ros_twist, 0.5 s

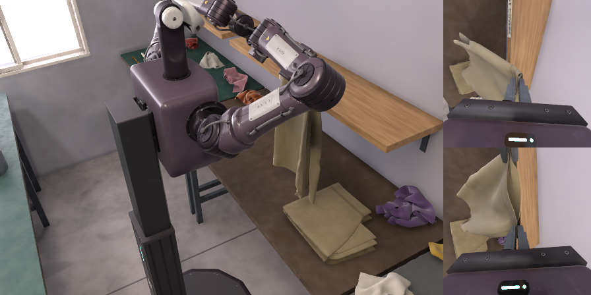R 470 -72 546, 68 20 -71, 72 0 69, 4. L 468 71 546, 68 -19 -71, 72 0 69, 6. Base. Camera -289 -1038 1176, 33 73 -59, 89 -45 -7

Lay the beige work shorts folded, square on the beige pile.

right_twist: {linear: {x: 0.000, y: -0.003, z: 0.000}, angular: {x: 0.00, y: 0.00, z: 0.00}}
right_gripper: {position: 0.000}
left_twist: {linear: {x: 0.000, y: -0.003, z: 0.000}, angular: {x: 0.00, y: 0.00, z: 0.00}}
left_gripper: {position: 0.007}
cmd_vel: {linear: {x: -0.024, y: -0.241}, angular: {z: 0.007}}
